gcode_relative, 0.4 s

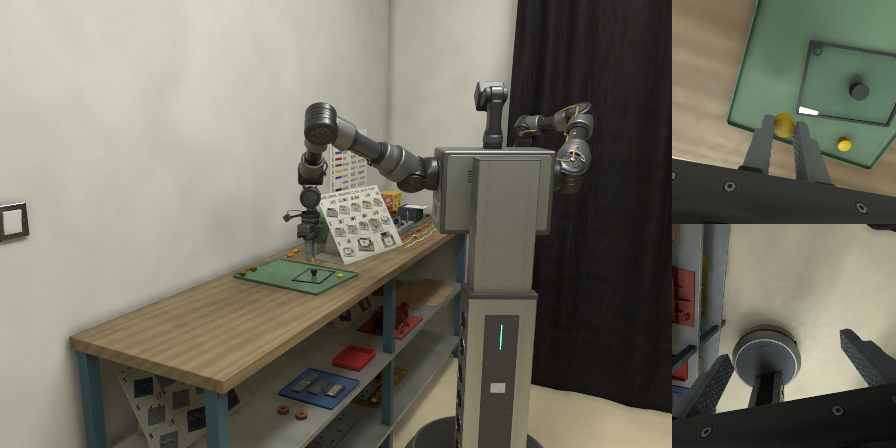R 568 -274 256, 0 0 -100, 0 -100 0, 110. L 63 602 110, 0 1 -100, 91 -41 0, 21. Base. Camera -1793 484 612, 98 2 -20, 2 -100 0

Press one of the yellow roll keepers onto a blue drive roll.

T2 G91 G1 X87.6 Y-29.3 Z54.0 A0.0 B0.2 C-3.9 S0.0
